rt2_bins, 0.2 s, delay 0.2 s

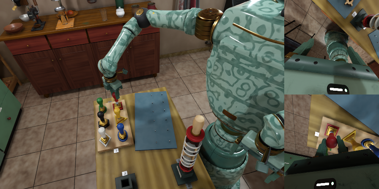R 398 -522 121, -1 0 -100, -10 99 0, 33. L 282 157 220, 4 0 -100, 0 -100 0, 110. Base. Camera 687 140 810, -42 -58 -70, -78 63 -6

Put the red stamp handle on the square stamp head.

0 128 128 127 128 128 128 255 128 128 128 128 128 128 0 128 128 128
